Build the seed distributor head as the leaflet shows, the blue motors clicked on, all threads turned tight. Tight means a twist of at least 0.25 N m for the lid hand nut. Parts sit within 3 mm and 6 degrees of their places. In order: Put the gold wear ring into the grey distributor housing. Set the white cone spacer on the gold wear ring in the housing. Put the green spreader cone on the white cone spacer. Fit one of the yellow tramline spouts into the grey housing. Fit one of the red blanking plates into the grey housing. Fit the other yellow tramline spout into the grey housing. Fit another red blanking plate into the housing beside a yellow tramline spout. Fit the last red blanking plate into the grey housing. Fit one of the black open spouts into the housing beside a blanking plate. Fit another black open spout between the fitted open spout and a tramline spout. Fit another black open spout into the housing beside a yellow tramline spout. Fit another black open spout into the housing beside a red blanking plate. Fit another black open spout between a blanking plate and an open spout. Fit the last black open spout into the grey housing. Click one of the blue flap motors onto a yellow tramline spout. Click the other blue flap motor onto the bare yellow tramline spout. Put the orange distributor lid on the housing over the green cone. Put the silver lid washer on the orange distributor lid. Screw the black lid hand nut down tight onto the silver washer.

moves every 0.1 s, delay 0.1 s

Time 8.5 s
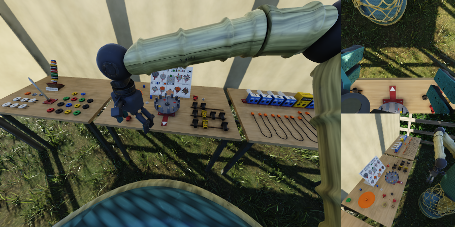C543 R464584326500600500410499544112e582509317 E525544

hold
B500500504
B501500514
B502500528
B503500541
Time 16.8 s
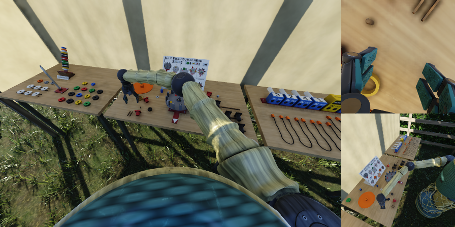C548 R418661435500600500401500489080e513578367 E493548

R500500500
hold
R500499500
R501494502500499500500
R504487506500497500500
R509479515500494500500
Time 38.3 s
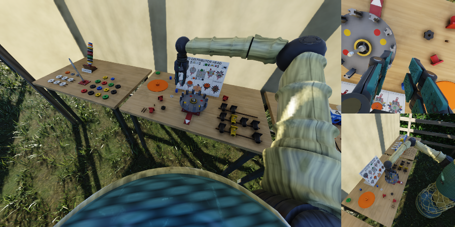C548 R516612428499600500408499540034e612540351 E493548

B500500565
B500500570
B500500574
R499499499 B501500577
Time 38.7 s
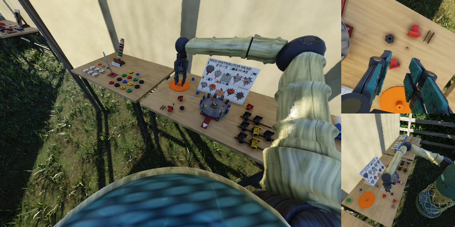C548 R516612428499600500408499540034e613540351 E493548

B501500579
B500500582
B500500583
R499499499 B500500582
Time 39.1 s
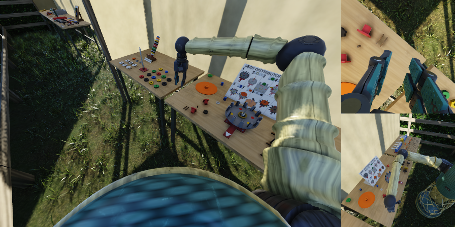C548 R516612428499600500408499540034e614540350 E493548

B500500581
B500500580
B501500577
B501500574
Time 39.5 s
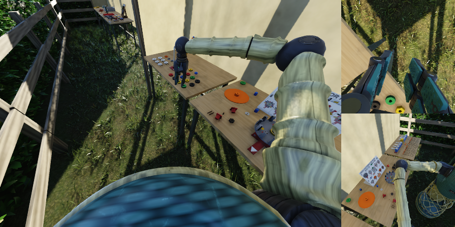C548 R516612428499600500408499540034e613540350 E493548

B500500570
B500500565
B500500559
B500500553
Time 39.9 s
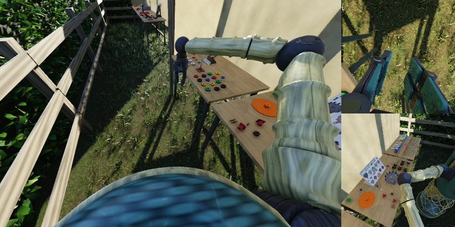C548 R516612428499600500408499540034e612540351 E493548

R501500500 B500500547
B500500539
R501499499 B500500532
R501499499 B501500524
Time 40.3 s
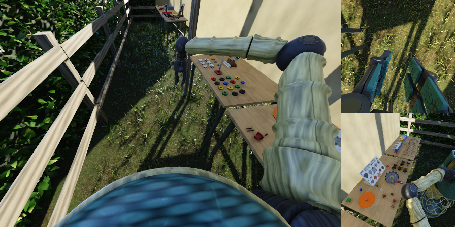C548 R516612428499600500408500540034e611540352 E493548

B501500516
R502500500 B500500508
B502500499
B508500489
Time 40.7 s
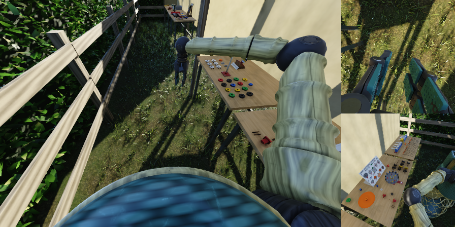C548 R517612428499600500408500540034e610540353 E493548

B515499480
B521499472
R501501501 B528499465
B535498457
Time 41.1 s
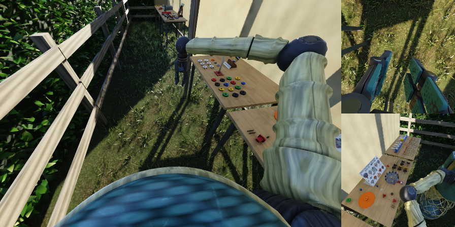C548 R517612428499600500408499540034e608540353 E493548

R501500500 B541498449
B545498443
B550497436
B554496430
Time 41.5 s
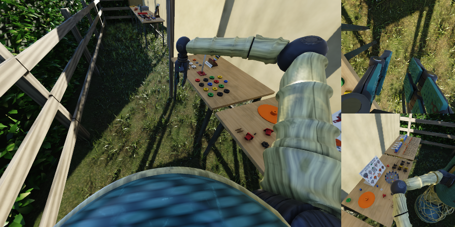C548 R517612428499600500408499540034e607540353 E493548

B557496427
R501500501 B560496425
B561495421
R500500500 B562495419
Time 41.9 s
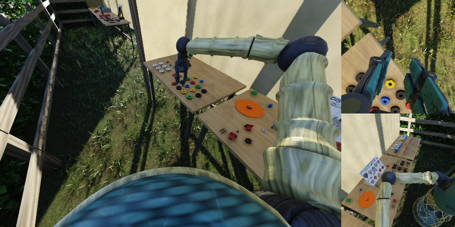C548 R517612428499600500408499540034e607540353 E493548

B562495422
B561495422
B559495424
B556496428
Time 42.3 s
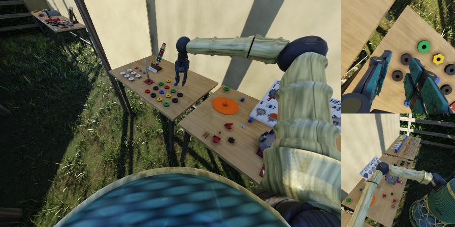C548 R518612428499600500408499540034e607540353 E493548

B553496433
B549496437
B545497444
B539497452
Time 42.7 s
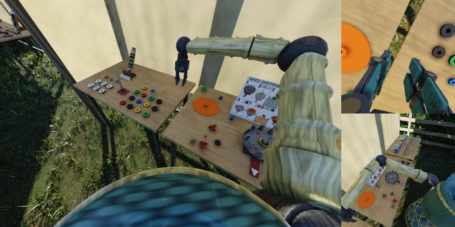C548 R518612428499600500408499540034e608540353 E493548

R498499499 B533498459
B527498469
B520499478
R498499499 B513499486
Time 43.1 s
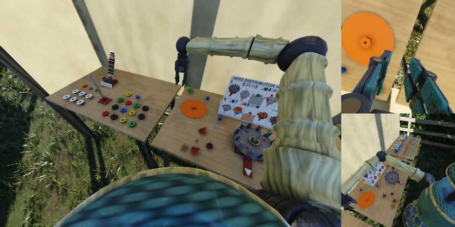C548 R517612428499600500408499540034e609540353 E493548

R496499498 B506499494
hold
hold
R500499500
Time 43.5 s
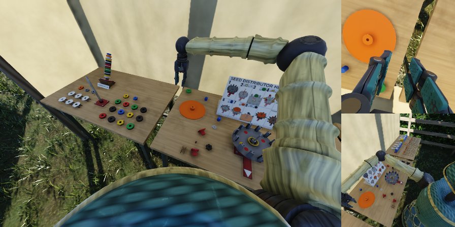C548 R517612428499600500408499540034e610540354 E493548

hold
hold
hold
hold
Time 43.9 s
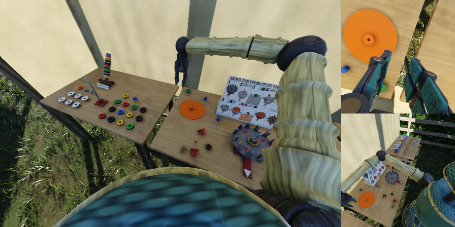C548 R517612428499600500408499540034e610540354 E493548

hold
B500500500
E489500
E463500
E429500
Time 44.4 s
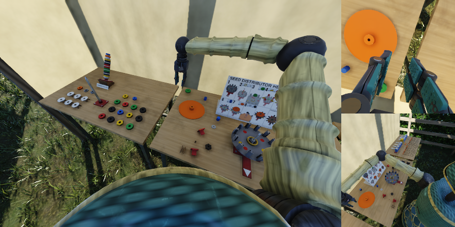C548 R515612428499600500408499539034e609540354 E492548

E398500
E380500
E379500
E394500
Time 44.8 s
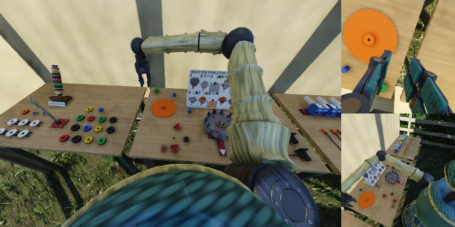C548 R442612421499600500400499503034e556540387 E471548

E425500
hold
hold
hold
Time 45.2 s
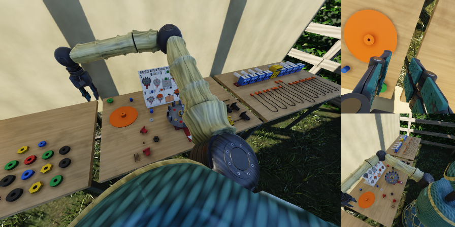C548 R376612388499600499406499466034e495540398 E449548

hold
hold
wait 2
R499502501500502500540
R498505505500506500540
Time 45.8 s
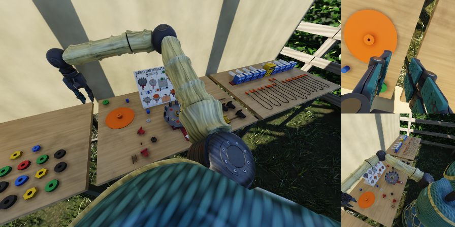C548 R373612385499600499407499464034e491540397 E448548

R496513514500516500540
R493522523500527500524
R489532533500537500500
R486537541501546500500
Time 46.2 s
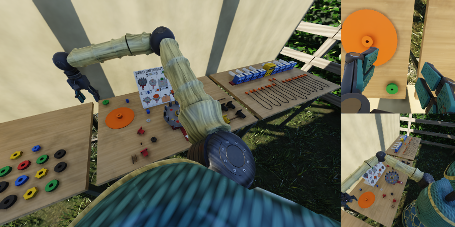C548 R370619393499600499400499494076e489542398 E448548

R486538545501551500500
R486538546501552500500
R486539546501552500500
R485540546501552500500
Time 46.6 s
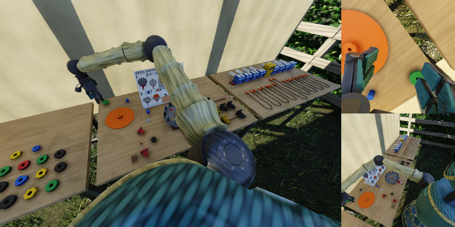C548 R364636413500600499424501565076e481549396 E448548

R485539545501552500500
R486538543501550501500
R488533536502542501500
R491526528501532500500
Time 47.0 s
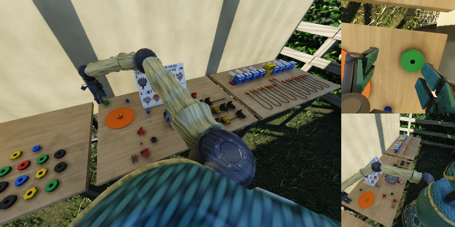C548 R359653432500600499489501599076e468561393 E448548

R494515517501519500500
R497507508501509501500
R499502502502504501500
R500500500501501500500
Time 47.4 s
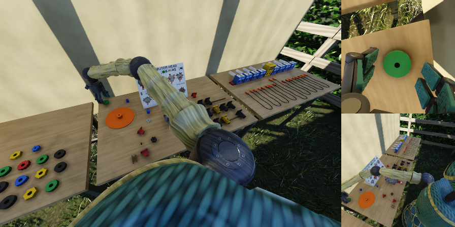C548 R357660439500600499515501599076e461569389 E448548

hold
hold
R500502499
R501506499
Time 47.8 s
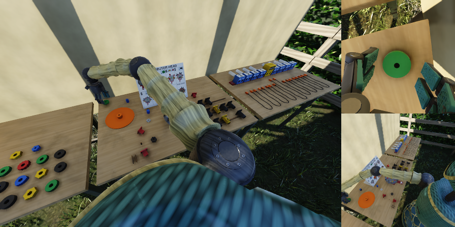C548 R357660439500600500515500599076e461569389 E448548

R500511498
R500514498
R500513499
R500509499
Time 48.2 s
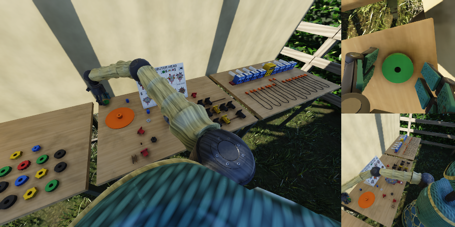C548 R357665438500600500515500599076e461571389 E448548

R500504499
hold
R500499500500500500467
hold
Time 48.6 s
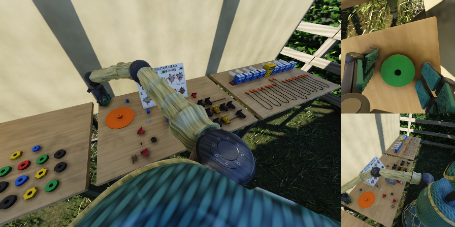C548 R357667438500600500515500599076e460573389 E448548

hold
hold
hold
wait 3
R501495499
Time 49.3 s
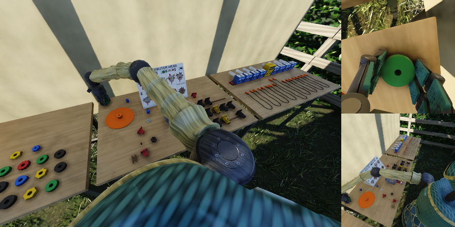C548 R357667438500600500515500599051e460573389 E448548

R502489499
R509475497
R519463494
R535452490
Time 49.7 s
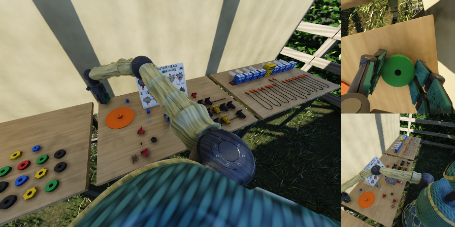C548 R360660437500600500515500599051e464569390 E448548

R550448485
R561446482
R566447480
R568451479499500499500
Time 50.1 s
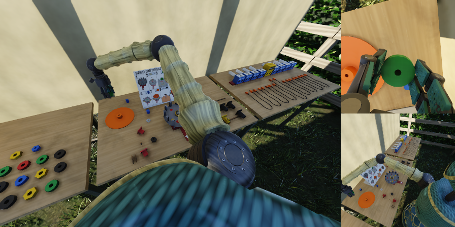C548 R381638431499600501515499599051e489550399 E448548

R568457479
R568470479
R568483479
R568493480
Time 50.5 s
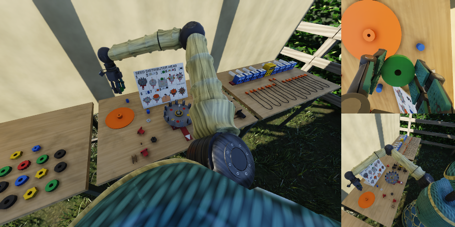C548 R411622421499600501515499599051e523538402 E448548

R568498480e570512497
R568500479e570521495
R568500479
R568499480
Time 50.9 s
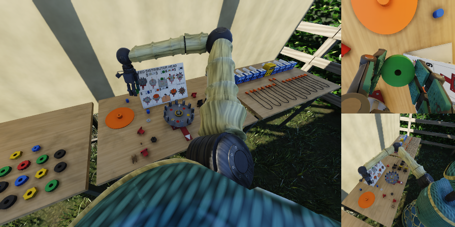C548 R440621412499600501515499599051e554543401 E448548

R567500479
R565500480
R563500481
R561500481
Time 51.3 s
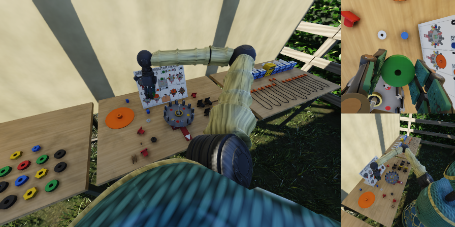C548 R468621404499600500515500599051e585558393 E448548

R559500481
R559500482e548553465
R560500482
R557500482
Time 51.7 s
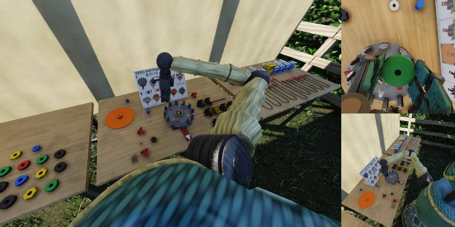C548 R494621396499600500515500599051e609582379 E448548

R548500485
R535503489e522523471
R519506494e516506482
R508507497e507498492
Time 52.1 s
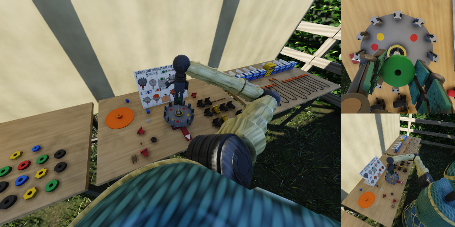C548 R512622390499600500515500599051e623600362 E448548

R503505499e502498497
R501503500
hold
hold
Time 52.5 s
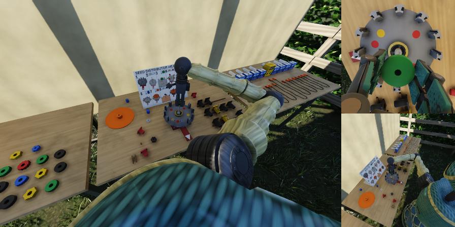C548 R514624390500600500515500599051e625599360 E448548

hold
R499501499
R498503499
R497504499
R498504499
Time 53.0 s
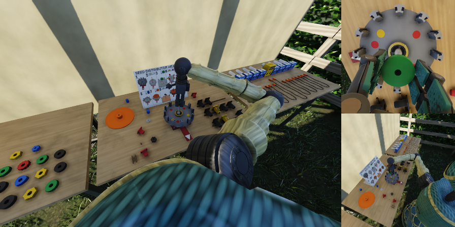C548 R514625390500600500515500599051e625599360 E448548

R499504499
R500505499
R499505500
R499502500
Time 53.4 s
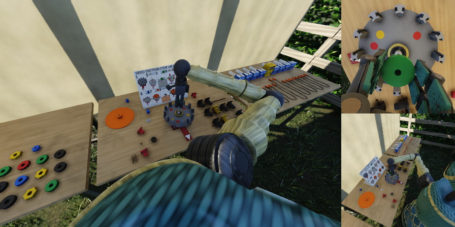C548 R513627390500600500515500599051e625599360 E448548

hold
R500499499
hold
hold
R499502499
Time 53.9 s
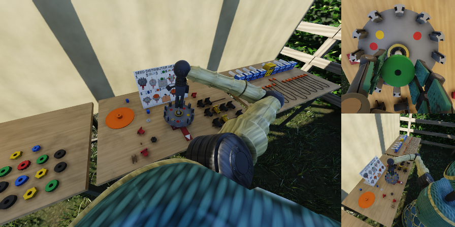C548 R513628390500600500515500599051e625599360 E448548

R500504499
R500510499
R500517499
R500521500
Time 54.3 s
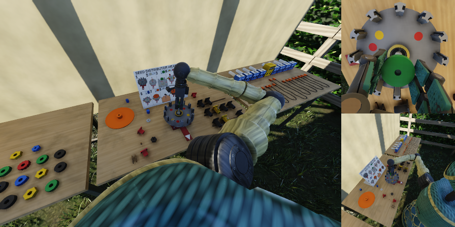C548 R513631389500600500515500599051e626600359 E448548

R500523500
R499522499
R499519499
R500512499
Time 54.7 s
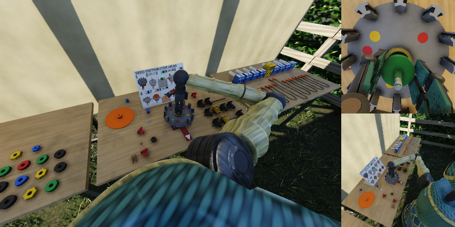C548 R513641389500600500515500599051e627600357 E448548

R500506499
hold
hold
R500500500
hold
